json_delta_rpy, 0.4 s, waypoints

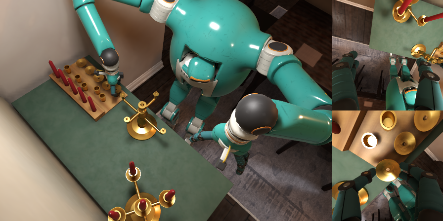R 308 -322 75, -2 -2 -100, -86 -51 3, 50, tips 0 -34 145, 12 33 147, -12 33 146. L 489 208 442, 0 0 -100, 0 -100 0, 126, tips 0 75 145, 12 -74 147, -12 -74 147. Base. Camera 746 138 1014, -44 -17 -88, -52 85 10

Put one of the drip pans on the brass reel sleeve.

{"right": {"position": {"x": 16.0, "y": 26.5, "z": 103.3}, "rotation": {"roll": 0.2, "pitch": 0.0, "yaw": 24.4}, "grip": 0.28, "thumb": {"thumb_x": 0.0, "thumb_y": 4.4, "thumb_z": -0.7}, "index": {"index_x": 0.0, "index_y": -2.7, "index_z": -0.9}, "middle": {"middle_x": 0.0, "middle_y": -2.6, "middle_z": -0.5}}, "left": {"position": {"x": -0.1, "y": 0.2, "z": -0.2}}, "base": {"forward": 0.1, "left": -0.1, "turn_left": 0.0}}
